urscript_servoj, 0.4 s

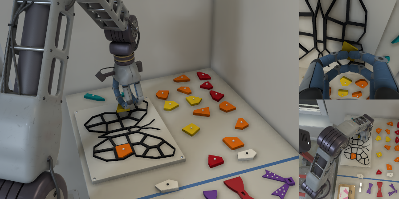R joints -56 29 105 0 46 -46, 616 448 847, 1 1 -100, -20 98 1, 0, tips 18 -8 130, 18 8 130, -18 6 130, -18 -6 130. Torso joints 298. Base. Camera 412 -519 1468, 23 82 -52, 95 -30 -5
servoj([-0.9768, 0.5052, 1.8322, -0.0005, 0.7949, -0.7965])
rq_move(255)
set_thumb([0.018, -0.008, 0.130])
set_index([0.018, 0.008, 0.130])
set_middle([-0.018, 0.006, 0.130])
set_ring([-0.018, -0.006, 0.130])
set_torso([0.298])
set_base([0.000, 0.000, 0.0000])

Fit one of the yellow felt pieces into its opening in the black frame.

servoj([-0.9987, 0.4259, 2.0232, -0.0022, 0.6961, -0.9031])
set_thumb([0.018, -0.005, 0.128])
set_index([0.018, 0.002, 0.127])
set_middle([-0.018, 0.003, 0.128])
set_ring([-0.018, -0.003, 0.128])
set_base([0.000, 0.000, 0.0001])
